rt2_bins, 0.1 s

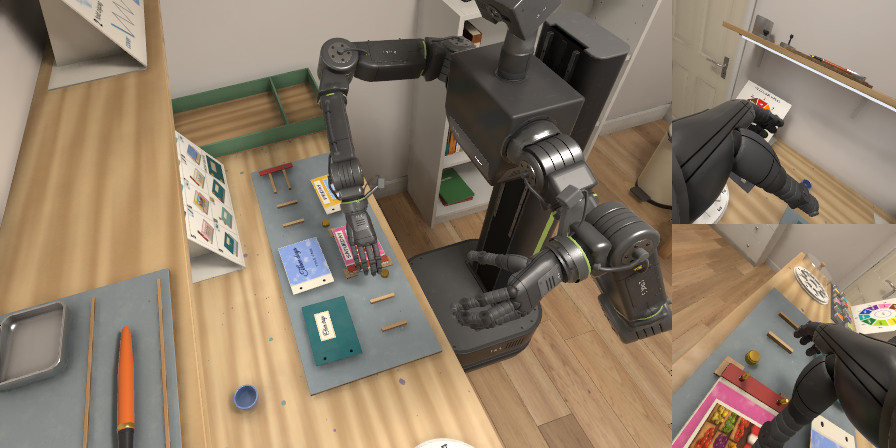R 429 122 66, -1 5 -100, 4 100 5, 81, tips 11 -29 92, 18 108 92, 4 108 93, -12 99 94, -25 91 83. L 397 455 410, 72 -56 -41, -64 -76 -8, 81, tips 13 10 103, 18 -89 104, 3 -90 105, -11 -90 102, -24 -88 86. Base. Camera 631 736 946, -13 -63 -76, -95 29 -7

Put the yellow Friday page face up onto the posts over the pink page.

0 128 128 128 128 128 128 0 128 128 128 128 128 128 128 128 128 128 130 126 128 128 128 128 128 128 128 128 128 0 128 128 128 128 128 128 128 128 128 128 128 128 128 128 128 128 128 128
